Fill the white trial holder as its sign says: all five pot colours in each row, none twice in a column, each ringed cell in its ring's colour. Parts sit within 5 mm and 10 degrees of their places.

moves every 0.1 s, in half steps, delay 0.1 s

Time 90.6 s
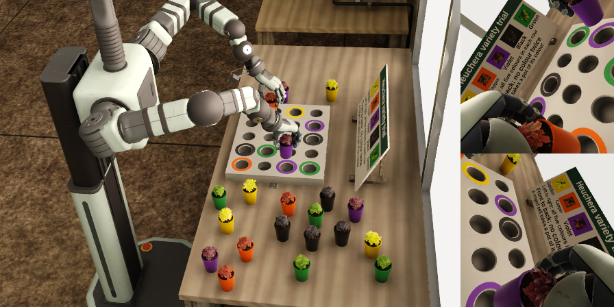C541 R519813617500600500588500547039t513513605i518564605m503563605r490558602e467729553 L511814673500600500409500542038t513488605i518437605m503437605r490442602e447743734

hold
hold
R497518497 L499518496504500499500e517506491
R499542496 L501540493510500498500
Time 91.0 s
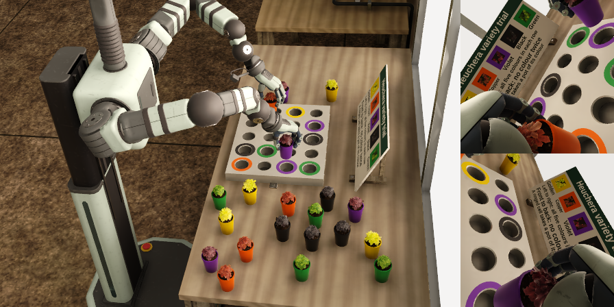C541 R519813617500600500588500547039t513513605i518564605m503563605r490558602e467730553 L511814673500600500409500542038t513488605i518437605m503437605r490442602e448743734

R501558496 L501558493510500498500
R501560496e513546507 L501558496
R499556499e511548505 L499554499
R496546499 L497544500
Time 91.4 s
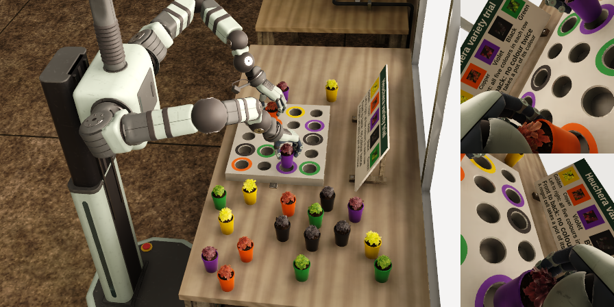C541 R520825617499600500588500547039t513513605i518564605m503563605r490558602e469738554 L511826672501600505409498542038t513488605i518437605m503437605r490442602e453745731

R496532499 L496530499501500499500
R496518499 L496518499
R497508497
hold
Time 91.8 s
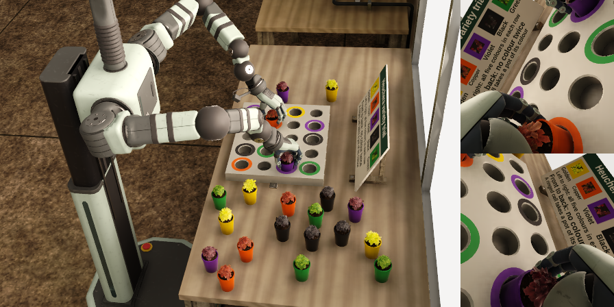C541 R520831617500600501588500547038t513513605i518564605m503563605r490558602e470742555 L511832672501600506409499541038t513488605i518438605m503437605r490443602e455746730

hold
L499500499
Rt500507499i499496499m500497499 Lt500493499i499504500m500503499
R497504497t500502500i500499500m500499500 L499502499t500497500i500501500m500501500
Rt500499500i500501500m500501500 Lt500501500i500499500m500499500r500499500
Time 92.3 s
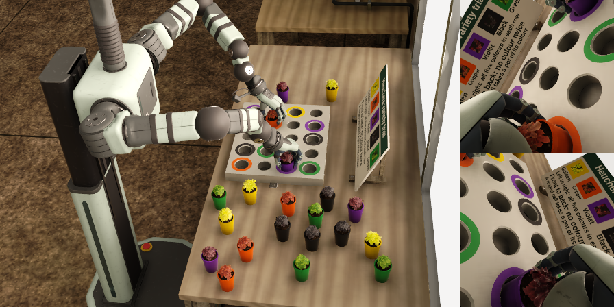C541 R520832617500600501588500547039t513512605i518564605m503563605r490558602e470742555 L511832672501600506409499541039t513489605i518437605m503437605r490443602e455746730

R497504497r500501500
Rt500499500i500501500m500501500r500502500 Li500499500m500499500r500498500
Rt500499500i500501500m500501500 Lt500501500i500499500m500499500r500498500
Rt500497500i500503500m500503500r500504500 Lt500503500i500497500m500497500r500497500
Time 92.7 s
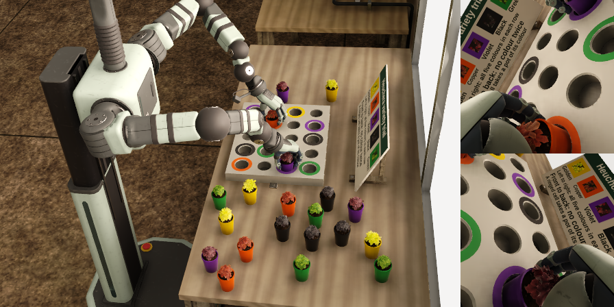C541 R520832617499600500588500547042t513511605i518566605m503565605r490560602e470742555 L511832672501600506409499541041t513490605i518436605m503435605r490441602e455746730

R497494500t500494500i500506500m500508500r500509500 L497494497t500506500i500492500m500492500r500492500
R499488499t500492500i500509500m500510500r500512500 L497488497t500508500i500490500m500490500r500488500
R497476497t500491500i500510500m500510500r500514500 L497478497t500509500i500489500m500489500r500486500
R497462492m500507500r500511500 L496468496t500505500m500493500r500488500
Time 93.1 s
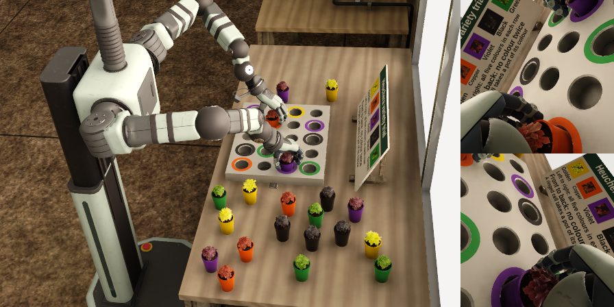C541 R520830617500600500588500547059t513503605i518575605m503575605r490572602e470741555 L511830672501600506409499542060t513498605i518425605m503425605r490429602e454745730

R501448470500502500500t500497500 L493454482
R502440446500506500500 L489446462
R494448419500508500500 L493448435500500500500
R483462403500510500500e470472421 L500458417499500501500
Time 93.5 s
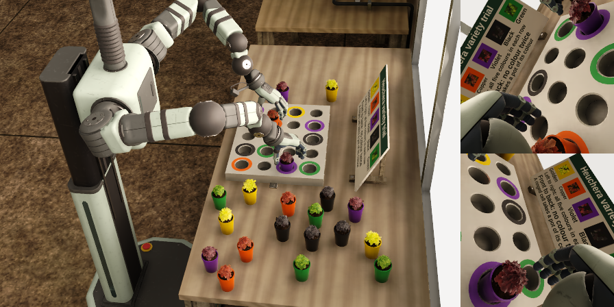C541 R520819607500600500590500544066t513500605i518579605m503579605r490578602e466732546 L510821665501600506409499541066t513500605i518422605m503422605r489422602e458740727

R473476393500510500500 L508470405e572462425
R466484394500510500500 L515480404497500500500e569472420
R460490397500510500500 L521488403e566478411
R457494400500510500500 L525492408
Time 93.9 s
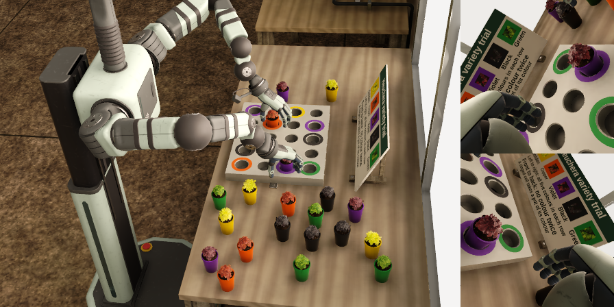C541 R514816585500600500593500537066t513500605i518579605m503579605r490578602e457728528 L513816645501600504409499542066t513500605i518422605m503422605r490422602e472733711

R455496400500510500500 L528494408
R450498399499510501500 L532496409497500500500
R449498400499510501500 L535498409
R448498405500510500500 L537498410
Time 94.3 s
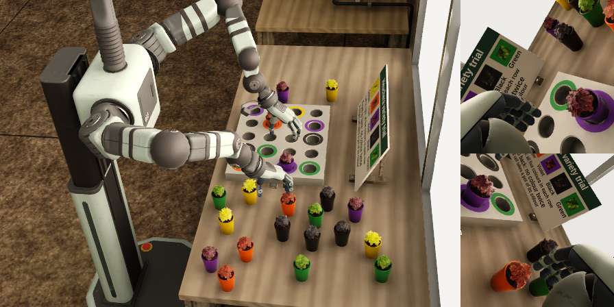C541 R504815564500600500595500530066t513500605i518579605m503579605r490578602e444727512 L521816626500600503409499542066t513500605i518422605m503422605r490421602e482731692

R445498405500510500500e414518431 L538498412e527514415
R445498405500510500500e407524435 L540498413497500500500
R445498405499510501500e403530442 L541498414
R442498408499510501500 L542498416
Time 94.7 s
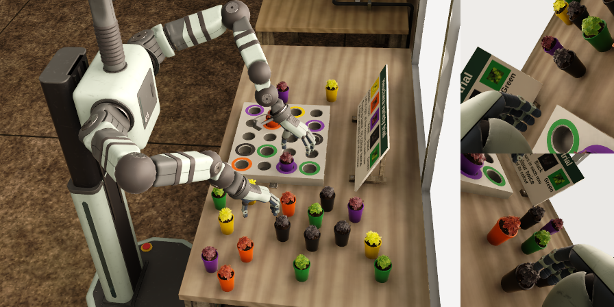C541 R494815544500600500597500523066t513500605i518579605m503579605r490578602e424732497 L529816607500600502409499541066t513500605i518422605m503422605r490421602e486734674

R441498406500512500500 L542498416499502499500
R441500406500512500500 L542500416497500500500
R441500409499510501500 L544498420
R443500415499510501500 L543500424
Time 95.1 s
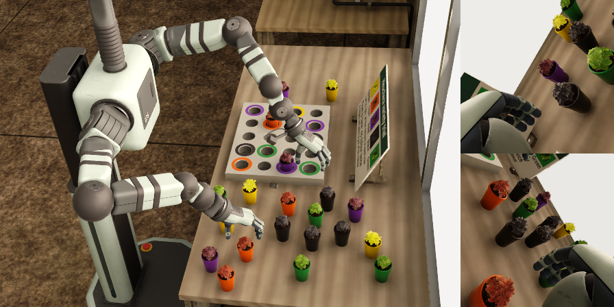C541 R482815524500600500599500515066t513500605i518579605m503579605r490578602e399745490 L539816589499600501409499542066t513500605i518422605m503422605r490421602e486738654

R449502423500508500500 L537502436497500497500
R457504436500508500500 L530504446
R467506457499506501500 L522504463
R478506471499504501500 L514504477
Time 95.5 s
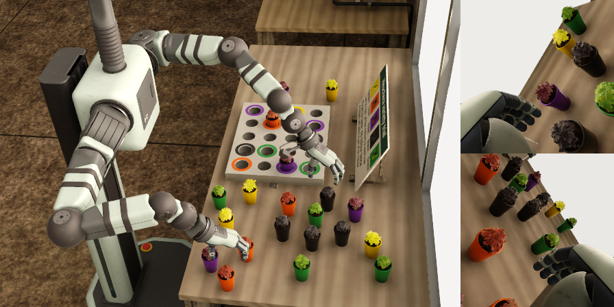C541 R473816510501600500599499510066t513500605i518579605m503579605r490578602e384763491 L545817577500600500409500542066t513500605i518422605m503422605r490421602e482745639

R488504486 L507502493
hold
hold
L496500504499500501500
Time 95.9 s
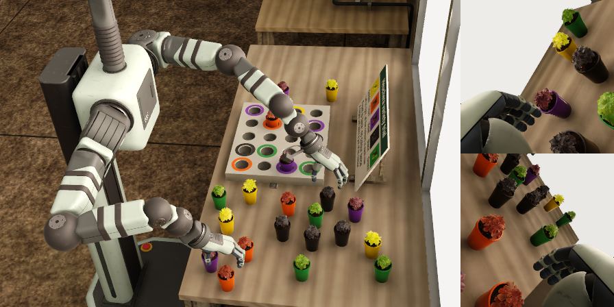C541 R472817508500600500600500509066t513500605i518579605m503579605r490578602e382765492 L547818576500600500409500542066t513500605i518422605m503422605r490421602e481746636

L497498503
hold
hold
hold
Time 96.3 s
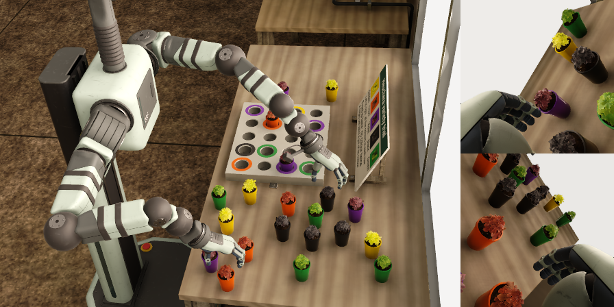C541 R472817508500600500600500509066t513500605i518579605m503579605r490578602e382765492 L547818575499600500409499542066t513500605i518422605m503422605r490421602e481746636

hold
R499498504 L497498506
R500498506 L497498509
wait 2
R497496503
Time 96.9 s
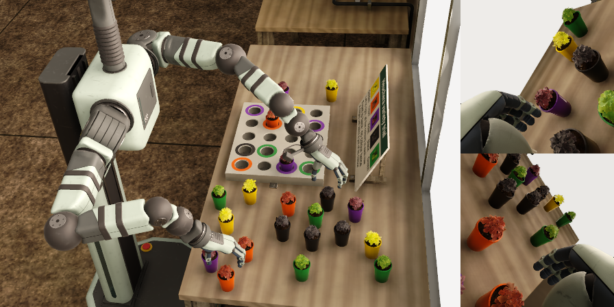C541 R473817508500600500600500509066t513500605i518579605m503579605r490578602e383764492 L547818576499600500409500542066t513500605i518422605m503422605r490421602e482746637

hold
R497506503 L497506503
R497528500 L499528501
R499548499 L500550500
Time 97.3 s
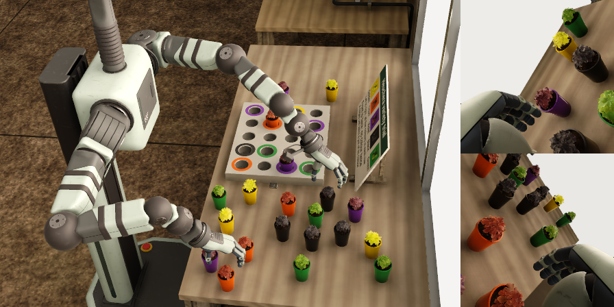C541 R472818508500600500600500509066t513500605i518579605m503579605r490578602e382764492 L547819576499600500409500542066t513500605i518422605m503422605r490421602e481748636

R500558500 L500558500
R499554501 L499554501
R497542500 L496542504
R497524503 L496526504
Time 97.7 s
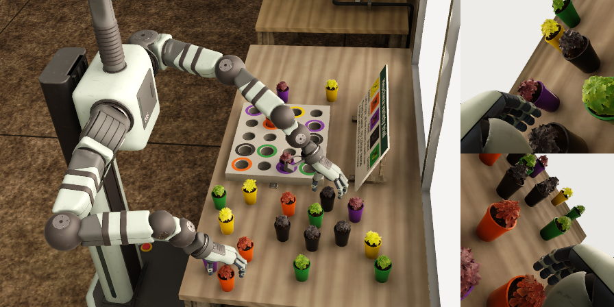C541 R473830508500600500600500509066t513500605i518579605m503579605r490578602e383764492 L547830575499600500409499542066t513500605i518422605m503422605r490421602e480756633

R497510503
L497502503
L497498503
hold
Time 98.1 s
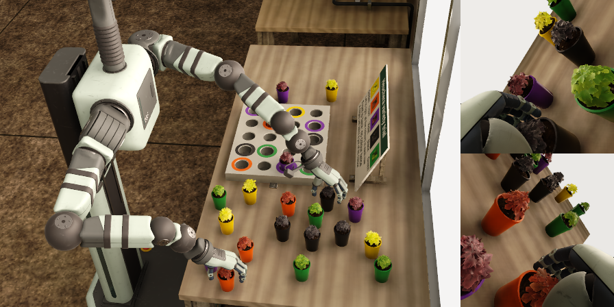C541 R473832508500600500600500509066t513500605i518579605m503579605r490578602e383764491 L547833576499600500409500542066t513500605i518422605m503422605r490421602e479757633

Rt500502500i500497500m500498500r500498500 Lt500499500i500502500m500502500r500502500
R497500503t500505500i500493500m500494500r500495500 L496500504t500495500i500506500m500506500r500505500
R496502501t500508500i500490500m500491500r500491500 L497502503t500492500i500509500m500509500r500508500
Rt500510500i500490500m500489500r500490500 L497502503t500490500i500510500m500511500r500510500
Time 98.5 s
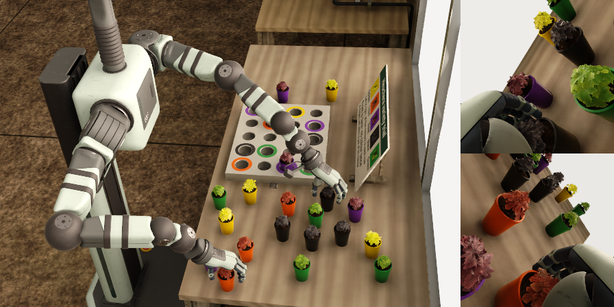C541 R473833508500600500600500509055t513505605i518572605m503573605r490573602e383764492 L547833576499600500409500542056t513496605i518428605m503427605r490426602e479758633

Rt500511500i500495500m500489500r500489500 L497500503t500490500i500511500m500511500r500511500
R499498501t500509500i500495500m500495500r500495500 Lt500490500i500505500m500505500r500505500
Rt500503500i500495500m500496500r500496500 Lt500497500i500504500m500504500r500505500
Rt500500499i500499500m500499500r500496500 Lt500500499i500502500m500501500r500505500
